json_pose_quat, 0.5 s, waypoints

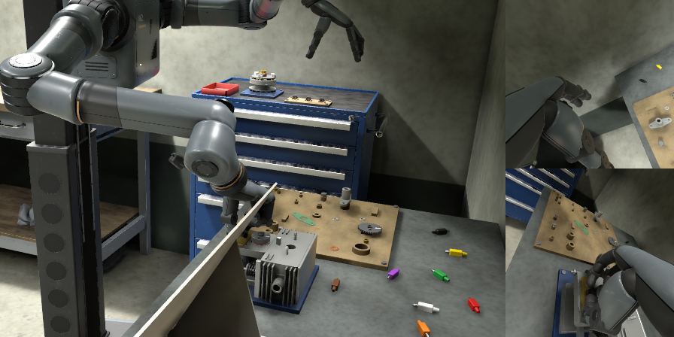R 444 -486 79, 1 5 -100, 62 78 5, 3, tips 16 33 107, 25 59 109, 6 44 71, -13 40 63. L 605 -12 364, 0 0 -100, -100 0 0, 96, tips 17 13 122, 29 -106 123, 6 -107 125, -18 -107 121. Base. Camera 524 -1417 522, -7 95 -32, 99 9 4
{"right": {"position": [0.444, -0.486, 0.079], "rotation": [0.002, -0.329, -0.944, -0.026], "gripper": 0.003, "thumb": [0.016, 0.033, 0.107], "index": [0.025, 0.059, 0.109], "middle": [0.006, 0.044, 0.071], "ring": [-0.013, 0.040, 0.063]}, "left": {"position": [0.605, -0.012, 0.364], "rotation": [0.000, -0.707, 0.707, 0.000], "gripper": 0.096, "thumb": [0.017, 0.013, 0.122], "index": [0.029, -0.106, 0.123], "middle": [0.006, -0.107, 0.125], "ring": [-0.018, -0.107, 0.121]}, "base": [0.000, 0.000, 0.000]}

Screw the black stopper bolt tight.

{"right": {"position": [0.444, -0.485, 0.078], "rotation": [0.010, -0.002, -1.000, -0.022], "gripper": 0.000, "thumb": [0.018, 0.037, 0.107], "index": [0.025, 0.056, 0.108], "middle": [0.006, 0.044, 0.074], "ring": [-0.013, 0.040, 0.066]}, "left": {"position": [0.606, -0.012, 0.363]}}
